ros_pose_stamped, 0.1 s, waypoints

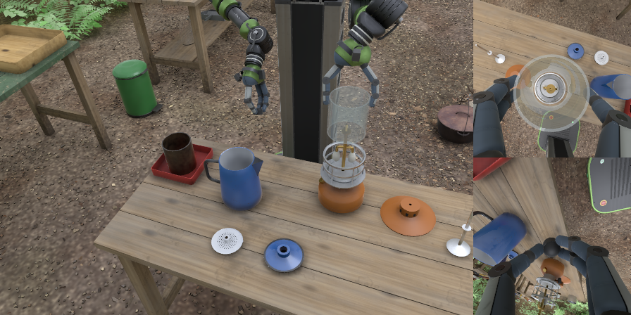R 322 -81 174, 37 21 -91, -91 29 -30, 18, tips 0 -20 144, 12 14 146, -12 15 146. L 499 242 374, 46 6 -88, 14 -99 0, 97, tips 0 57 146, 12 -56 147, -12 -57 147. Base. Camera 1415 343 1002, -67 -33 -66, -35 93 -11
right_pose: {position: {x: 0.3216, y: -0.0814, z: 0.1742}, orientation: {x: -0.595, y: 0.774, z: -0.030, w: 0.214}}
right_gripper: {position: 0.0178}
right_thumb: {thumb_x: 0.0000, thumb_y: -0.0204, thumb_z: 0.1444}
right_index: {index_x: 0.0115, index_y: 0.0138, index_z: 0.1461}
right_middle: {middle_x: -0.0115, middle_y: 0.0153, middle_z: 0.1456}
left_pose: {position: {x: 0.4989, y: 0.2418, z: 0.3745}, orientation: {x: -0.968, y: -0.068, z: -0.241, w: 0.016}}
left_gripper: {position: 0.0971}
left_thumb: {thumb_x: 0.0000, thumb_y: 0.0575, thumb_z: 0.1457}
left_index: {index_x: 0.0115, index_y: -0.0564, index_z: 0.1469}
left_middle: {middle_x: -0.0115, middle_y: -0.0571, middle_z: 0.1467}
base: {forward: 0.0000, left: 0.0000, turn_left: 0.000}

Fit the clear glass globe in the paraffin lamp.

right_pose: {position: {x: 0.3219, y: -0.0813, z: 0.1738}, orientation: {x: -0.597, y: 0.773, z: -0.030, w: 0.211}}
right_gripper: {position: 0.0028}
right_thumb: {thumb_x: 0.0000, thumb_y: -0.0048, thumb_z: 0.1390}
right_index: {index_x: 0.0115, index_y: 0.0046, index_z: 0.1429}
right_middle: {middle_x: -0.0115, middle_y: -0.0015, middle_z: 0.1380}
left_pose: {position: {x: 0.4991, y: 0.2421, z: 0.3086}, orientation: {x: -0.968, y: -0.070, z: -0.239, w: 0.018}}
left_gripper: {position: 0.0822}
left_thumb: {thumb_x: 0.0000, thumb_y: 0.0441, thumb_z: 0.1466}
left_index: {index_x: 0.0115, index_y: -0.0455, index_z: 0.1479}
left_middle: {middle_x: -0.0115, middle_y: -0.0446, middle_z: 0.1477}
base: {forward: 0.0004, left: 0.0000, turn_left: 0.000}
